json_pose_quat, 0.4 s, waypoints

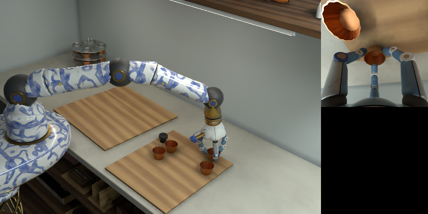R 557 -461 39, 15 -3 -99, 65 75 8, 44, tips 0 -29 147, 26 15 147, -27 15 146. Base. Camera -443 -1125 917, 63 60 -50, 70 -71 4
{"arm": {"position": [0.557, -0.461, 0.039], "rotation": [0.076, 0.351, 0.933, 0.014], "gripper": 0.044, "thumb": [0.000, -0.029, 0.147], "index": [0.026, 0.015, 0.147], "middle": [-0.027, 0.015, 0.146]}, "base": [0.000, 0.000, 0.000]}

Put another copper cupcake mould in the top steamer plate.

{"arm": {"position": [0.557, -0.454, 0.059], "gripper": 0.028, "thumb": [0.000, -0.019, 0.143], "index": [0.012, 0.007, 0.140], "middle": [-0.013, 0.008, 0.141]}}
